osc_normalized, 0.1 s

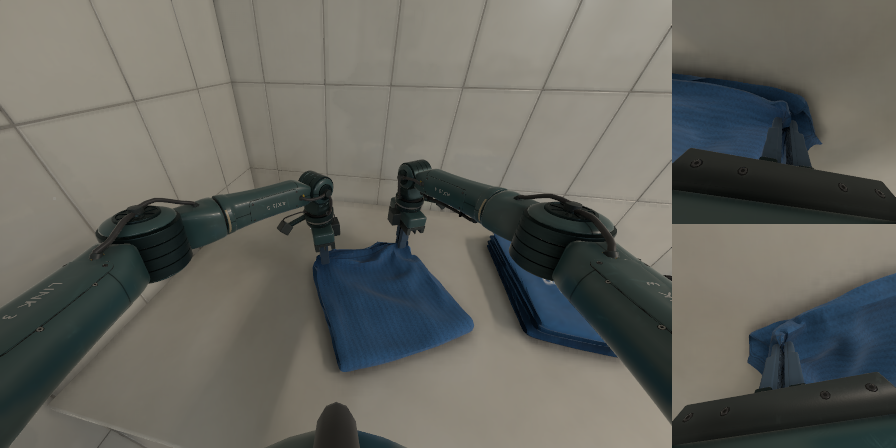R 638 -183 859, 1 -1 -100, -97 -23 -1, 4. L 581 31 855, 1 -7 -100, 98 21 0, 7. Base. Head 0 36. Camera 117 0 1302, 81 0 -59, 0 -100 0

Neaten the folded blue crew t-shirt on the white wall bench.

[-0.006, 0.001, 0.016, 0.000, 0.000, 0.000, 0.92, -0.003, -0.002, 0.012, 0.000, 0.000, 0.000, 0.89, 0.000, 0.000, 0.000, 0.000, 0.000]
